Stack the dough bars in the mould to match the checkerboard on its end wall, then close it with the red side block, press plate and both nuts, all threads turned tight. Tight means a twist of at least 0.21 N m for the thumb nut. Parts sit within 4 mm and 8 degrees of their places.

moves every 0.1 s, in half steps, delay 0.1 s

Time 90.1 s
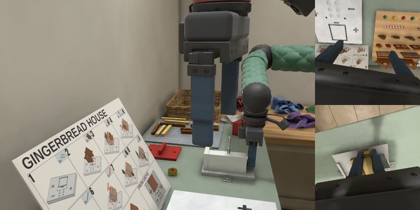C515 R576604461500600500474500403022e622532577 L520530334500600500456500410110e612497250

R501424503
R499408510
R487414540500502500500
R476440574
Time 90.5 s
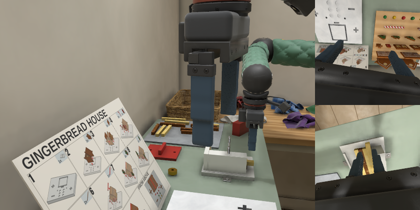C515 R575588464499600500474500403022e625523579 L520529334500600500456500410110e612497250

R466474598
R463500606e552502542
R461514607
R461516607
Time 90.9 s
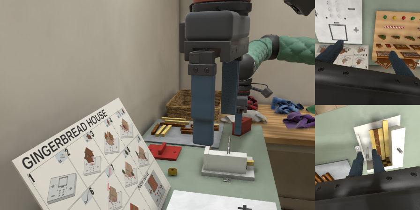C515 R566586485500600500473500404022e638522590 L520529334500600500456500410110e612497250

R462516603500502500500
R461514607
R462514605
R461514607e530506518
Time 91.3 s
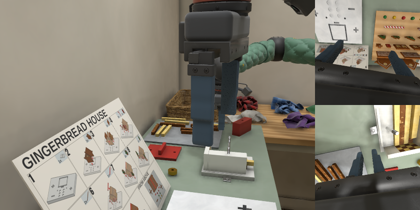C515 R558590507500600499472499404022e648526596 L520529334500600500456500410110e612497250

R462516605
R462514605
R461516607502502501500
R462514605
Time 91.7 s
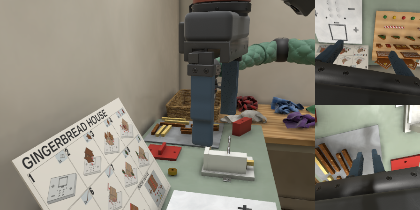C515 R550594528500600500472500404022e654527600 L520529334500600500456500410110e612497250

R461516607
R460516609
R462514605e500510500
R462514603e492508498
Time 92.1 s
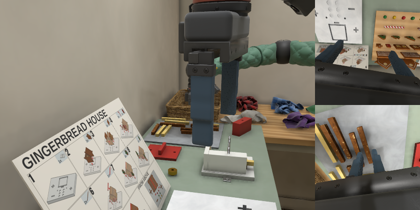C515 R541597550500600500472500404022e657529602 L520529334500600500456500410110e612497250

R463516601e487508494
R468518591
R476520566
R487520540
